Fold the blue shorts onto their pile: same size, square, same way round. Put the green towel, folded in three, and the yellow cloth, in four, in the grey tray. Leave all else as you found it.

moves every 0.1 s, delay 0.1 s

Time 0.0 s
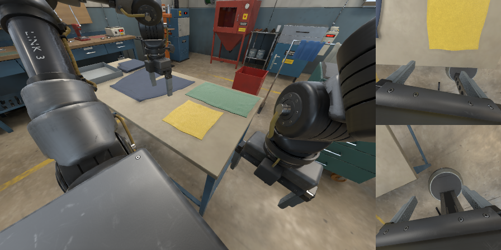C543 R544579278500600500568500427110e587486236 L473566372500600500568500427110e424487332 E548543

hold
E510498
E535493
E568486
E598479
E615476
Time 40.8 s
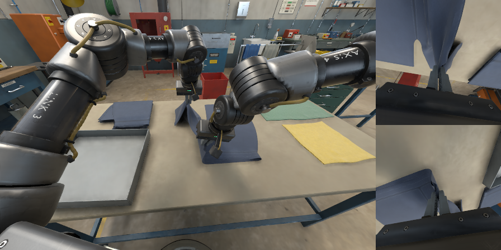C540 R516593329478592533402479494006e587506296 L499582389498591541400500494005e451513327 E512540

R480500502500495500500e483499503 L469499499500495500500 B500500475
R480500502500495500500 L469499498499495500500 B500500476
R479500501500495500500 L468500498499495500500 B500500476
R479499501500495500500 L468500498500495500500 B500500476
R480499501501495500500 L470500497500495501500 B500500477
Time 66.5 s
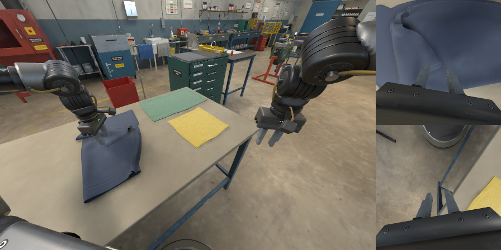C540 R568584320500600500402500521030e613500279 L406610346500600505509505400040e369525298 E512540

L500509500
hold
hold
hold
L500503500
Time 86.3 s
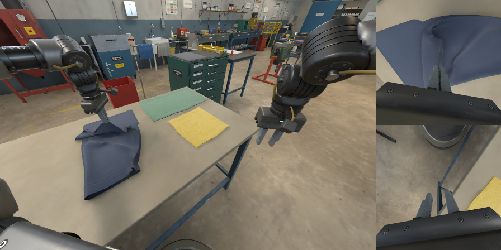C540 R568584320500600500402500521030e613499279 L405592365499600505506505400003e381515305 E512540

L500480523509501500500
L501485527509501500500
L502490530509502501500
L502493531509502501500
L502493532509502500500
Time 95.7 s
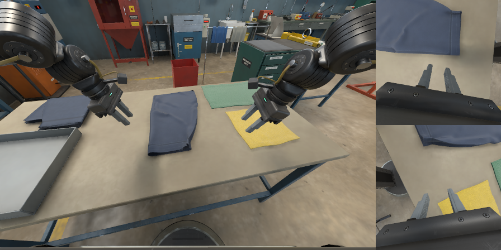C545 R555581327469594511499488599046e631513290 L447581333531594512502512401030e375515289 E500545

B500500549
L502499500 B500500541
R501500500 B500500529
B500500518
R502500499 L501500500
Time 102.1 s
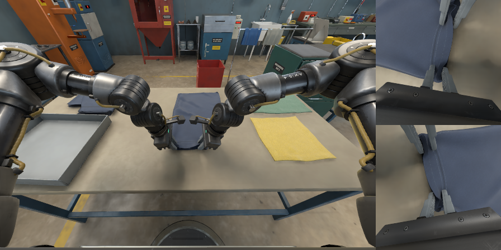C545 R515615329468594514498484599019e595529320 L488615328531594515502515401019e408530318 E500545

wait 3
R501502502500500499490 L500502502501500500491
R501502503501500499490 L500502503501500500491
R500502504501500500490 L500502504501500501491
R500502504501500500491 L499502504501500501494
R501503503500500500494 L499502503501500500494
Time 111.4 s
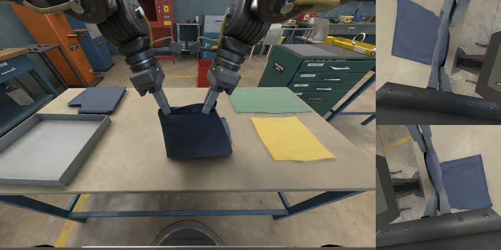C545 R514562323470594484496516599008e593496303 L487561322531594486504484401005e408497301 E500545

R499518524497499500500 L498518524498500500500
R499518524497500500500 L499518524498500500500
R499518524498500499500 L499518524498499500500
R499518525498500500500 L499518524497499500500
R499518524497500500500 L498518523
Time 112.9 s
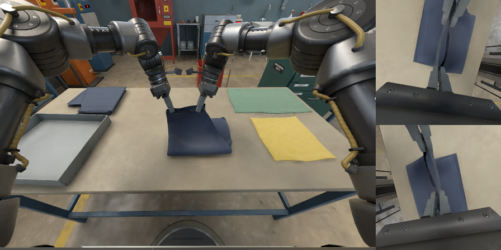C545 R512590359470592473495527596008e564517319 L485590357532592476505473404005e429517317 E500545

R499522522499500500500 L499521522
R499522522 L499522522
R499522522e477524505 L499523521
R499522521 L499522521
R500523520501500500500 L499523520
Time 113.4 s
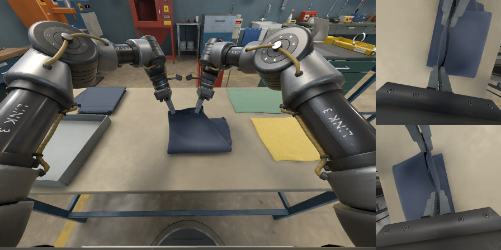C545 R512602370470591472495528596008e552529322 L484602368533591476505473404005e441527321 E500545

R499523519502500500500 L499523519501500501500
R498520515 L499520516e515520504
R498514510 L500514512
R498507505501501501500 L499508506501500500500
L500503502
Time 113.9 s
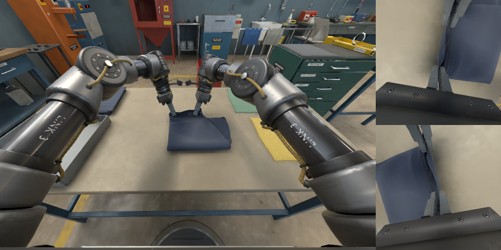C545 R511611377470592473495527596008e546541323 L484611376532592476505473404005e448536323 E500545

hold
hold
R501501503504500500526 L500501502504500500529
R502501506508499499500 L500500505508500500500
R502501507510500499500 L500500506510500500500
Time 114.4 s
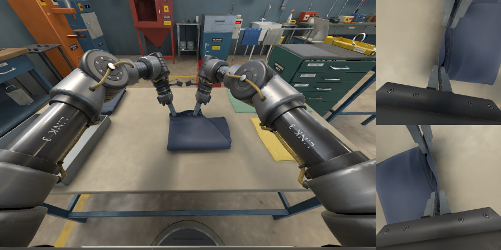C545 R511611378469592477495523597010e548538323 L484612377532593480505477403005e445534323 E500545

R501500506510500500500 L500499506510500501500
R501499506510500501500 L500499505510500501500
R500499505510500500500 L500498505510500501500
R499499503 L500499503
R499499501503500500500 L500499502503500500500
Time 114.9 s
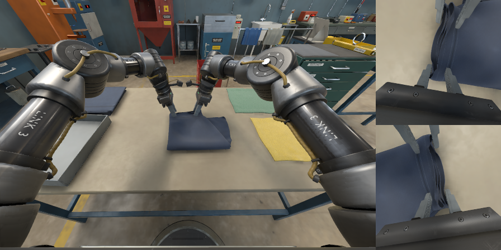C545 R511612381470595492495506600034e556533323 L484611379531595496505494400034e437530322 E500545

hold
R501500500 L500500500
hold
hold
hold
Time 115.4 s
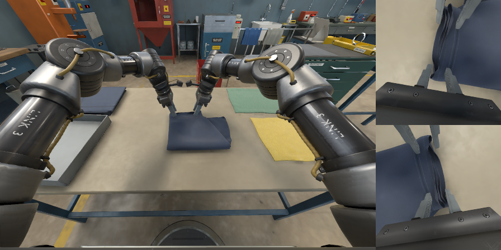C545 R511611381469595494495505600034e557532323 L484611380531595497505495400034e436530322 E500545

hold
hold
hold
R501501505503500500500 L500501504503500500500
R502501510508500500500 L500502510508500500500
R504502516513500501500 L500503517513500500500
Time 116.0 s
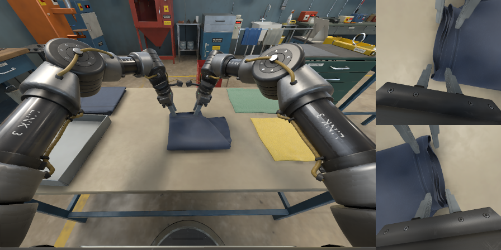C545 R512612383469595498495501600034e559532324 L484612381531595501505499400034e435530322 E500545

R505502522517500501500 L499502522516500501500
R508502529518500501500 L499502528517500501500
R511500532518500501500 L498500531517500501500
R513491522513500500500 L497491522512499501500
R514480507507500499500 L497480508507499501500
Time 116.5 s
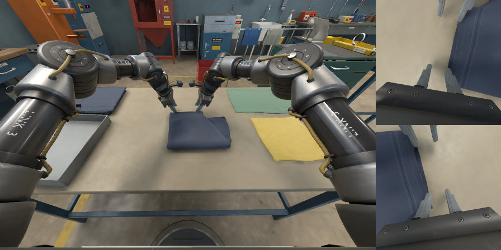C545 R516612395468592523495474596034e569532324 L483612394529592525505525403034e432531322 E500545

R514470494503501498500 L497470496503499502500
R514468487501501498500 L496468489501500502500
R514475480500501498500 L497475482499500502500
R514483475499500498500 L497484476498500502500
R514491469498500498500 L498491470498500502500
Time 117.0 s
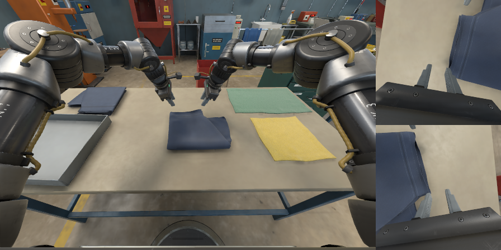C545 R523599389471592526495471596034e579521320 L482599388526593527505527404034e427521319 E500545

R514493466497501498500 L498492467498500502500e483483491
R514494465497501498500 L497494465497500502500e484485491
R513494465497501498500 L497494464e485485491
R514495465497501498500 L498495464497501501500
R514495465497501498500 L498494465497501502500
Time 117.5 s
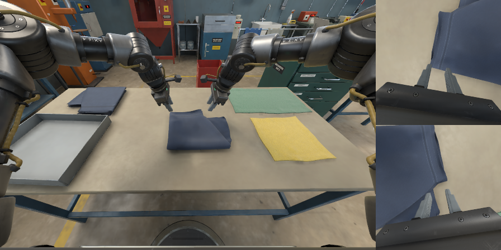C545 R530596372475594523496475597034e592514314 L480596371523594524504524403034e419514314 E500545

R514494465497501499500 L498495465497500502500
R514495465497501499500 L498494465498500502500
R514495465497501498500e518488486 L498495465497500501500
R513495465497500498500e516488486 L497495465497501501500
R513494465497500498500e517489486 L497495465497501501500
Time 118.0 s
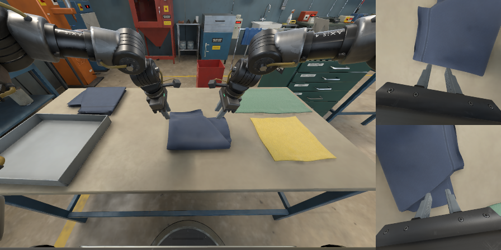C545 R537594355478596519497479598034e602509308 L479593353521596520503520402034e413509310 E500545

R514495465497501498500e518491486 L497494465498500502500
R514494465497501499500e517491485 L499494465498500502500
R514495465497501499500 L498495464497500502500
R513494465497501498500 L498495465497500501500e496489491
R513495467497501498500 L497495466497501501500e497488490
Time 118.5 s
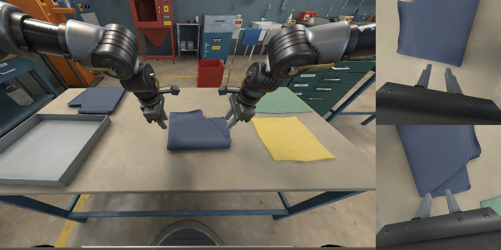C545 R544591337481597516498484599034e611504300 L478591336518597517503516401034e409504306 E500545

R511496472 L498496471498501501500
R509497479498500499500 L499496479498500501500
R505498488 L500498489
hold
hold
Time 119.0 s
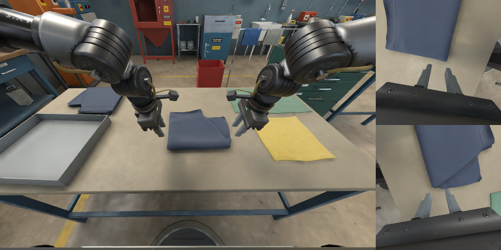C545 R548589328482598513498486599034e615503296 L478589327517597514502514401034e409501303 E500545

R499500501
hold
R498502500500500500522 L502502500500500501522
R496506499 L504506499
R493511499501500499500 L508511499501500501500
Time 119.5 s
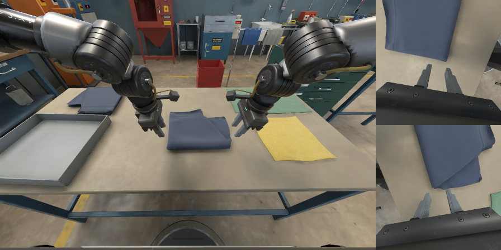C545 R547590328482598513498486599052e615503297 L479590327516598514502514401043e410501304 E500545

R490516498502500499500 L512516498502500501500
R488519498502500499500 L514519498502500501500
R487520497502500499500 L515520498502500501500
R487520498502500499500 L515520499502500501500
R487520498502501498500e479505515 L515520498502500501500
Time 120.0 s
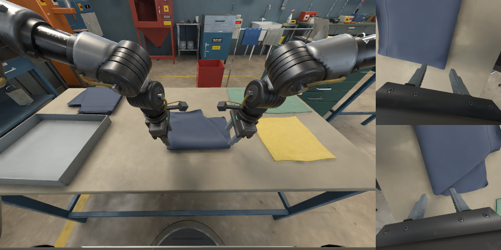C545 R541599327484597516498483599056e607507304 L485599326514597517502517401056e420505310 E500545

R490521498502501499500e482506513 L512521498502500501500
R493522498e487510512 L508522499
R497521499501500500500e494514511 L503521500
R499518500 L501518500
R500512500 L500512500
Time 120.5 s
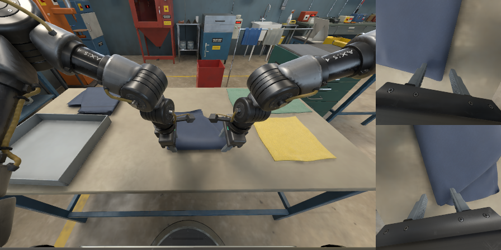C545 R538610326486597519499481598056e601512310 L489610325513597519502519402056e426512315 E500545

L500505499
hold
hold
hold
R500501500 L500501500
R500503500 L500502500
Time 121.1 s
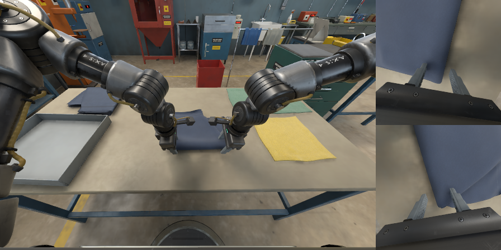C545 R538611326486597519498481598056e601513310 L489611325514597519502519402056e427513315 E500545

R500505500 L500505500
R500506500 L500506500
R500507500 L500507500
R500507500 L500506500
R500505500 L500505500
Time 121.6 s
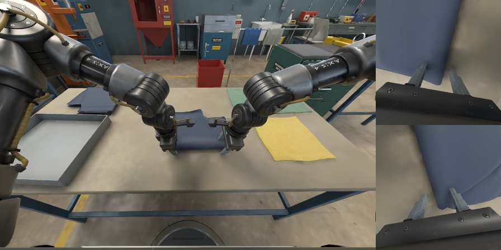C545 R538614326486597519498481598056e601515312 L489614325514597519502519402056e427515316 E500545

R500503500 L500504500
R500503500
hold
hold
R500503501501500500484 L499502502501500500485
R500503502 L499502503502500500500
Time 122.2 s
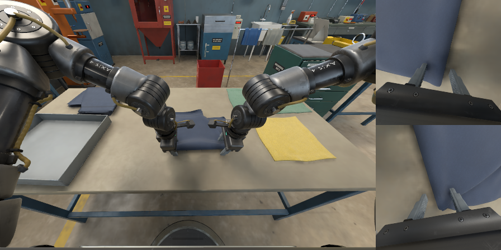C545 R538615327486597518498481598056e601516312 L489615325514597519502519402056e427516317 E500545

R500502504502500500500 L499502504
R500502505502500500500 L500501504502500500500e503497499
R500501504502500500500 L500500504
R500501503 L501500504502500500497
R500501503
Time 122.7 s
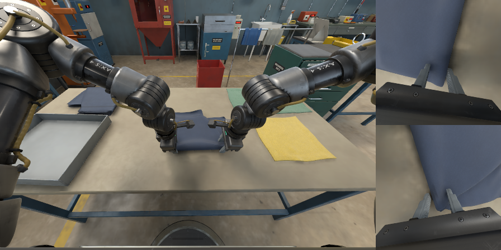C545 R538615328486597521498479598040e601516313 L489615327513597522502522402038e428515317 E500545

hold
R500501502501500500500
hold
hold
L500500501500500500503
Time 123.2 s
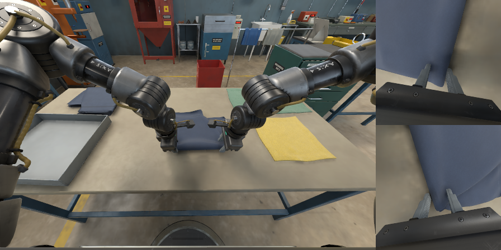C545 R538615328486597522498478598040e601516313 L489615327513597522502522403038e428515317 E500545

hold
R500501501500500500487 L500501501500500500490
R500501502501500500500 L500501502501500500500
R500501504502500500500 L500500503502500500500
R500500504503500500500 L499500505503500500500
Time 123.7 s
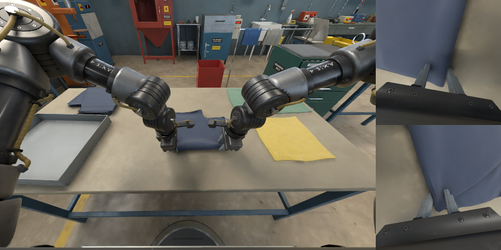C545 R538615329486596523498477597027e600516313 L489615328513596523502523403029e428515317 E500545

R500499504503500500500 L499500504503500500497
L500500503
hold
hold
hold
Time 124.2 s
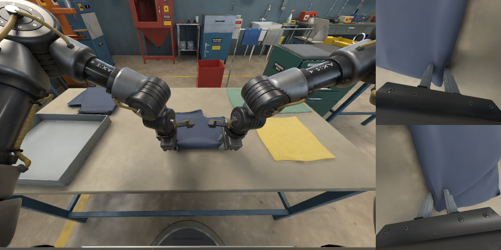C545 R538615330486596525498474597027e600516313 L489614329513596526502526403026e428515316 E500545

R500500502500500500490 L500500501500500500490
R500500503500500500490 L500500503500500500490
R500500504500500500490 L500500504500500500491
R500500503500500500490 L499501504500500500491
R500500503500500500491 L499501502500500500494
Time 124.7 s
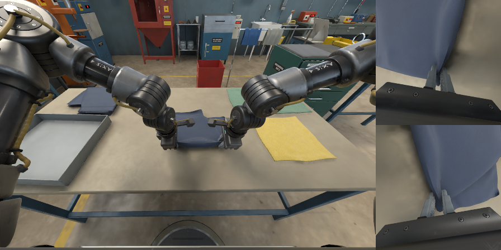C545 R538614331486596525498474597013e600516313 L489614330514596526502526404011e428515317 E500545

R500501501500500500493 L499502501499500500495
R500501501500500500495 L499502500499500501495
R501502500500500500495 L499502500500500501495
R501501500500500500495 L500502500500500500495
hold
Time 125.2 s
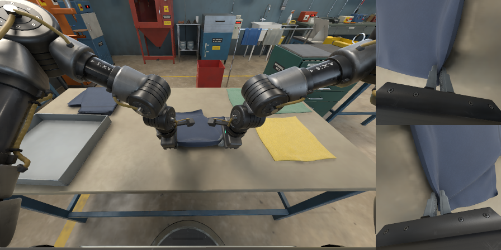C545 R538614331486596526499474596009e601516313 L489614330513596526502526404009e428515317 E500545

hold
hold
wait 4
R500496502499500500500 L499496501
R500489503498500500500 L499489503498500501500
R500479504497500500500 L499480504
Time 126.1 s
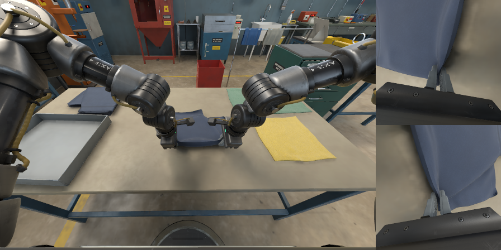C545 R538612332485596525499475597009e601515311 L489612330513596525502525403009e427513316 E500545

R500473504497500500500e502479488 L500473504497500500500
R500470505496500499500 L500470505496500500500
R500469506495500499500 L500469506495500500500e493481488
R500470507494500500500 L499470507494500500500e494483489
R501470507494500500500 L500469507494500500500e495484490
